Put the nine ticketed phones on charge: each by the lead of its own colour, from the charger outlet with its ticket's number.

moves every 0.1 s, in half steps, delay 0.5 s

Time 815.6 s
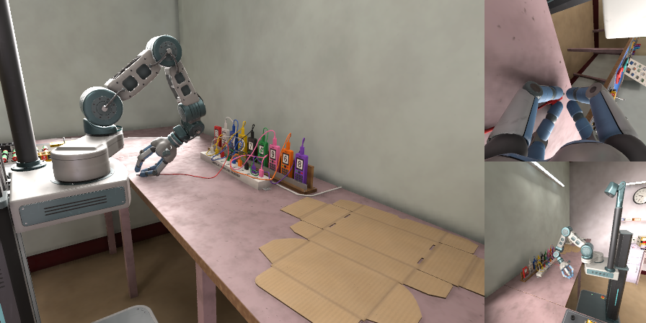C517 R401594537425564486442446561016t500482657i515500657m500517657r481500657e432488524

R463498485498484499500
R454498480498478499500
R448498478500474500500e449492518
R448500478500474500500
R452500479500476500500
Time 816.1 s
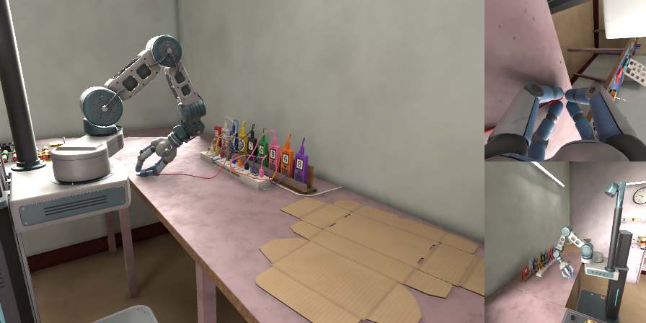C517 R401594537425564486442446561014t500482657i513500655m500516656r481500657e432487524

R463498483500480500500
R481500492
R499502502500496500500
R510502507
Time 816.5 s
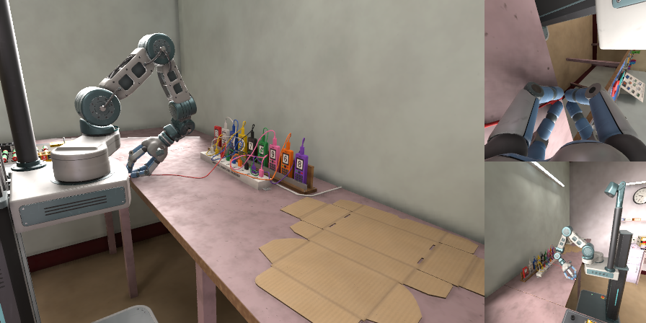C517 R392593533428564475434446552014t500482657i513500655m500516656r481500658e424486528

R512500508
R507500504r502500499
Rt500498501i502500501m500502501r499500501
Rt500501500i499500500m500499500r502500500
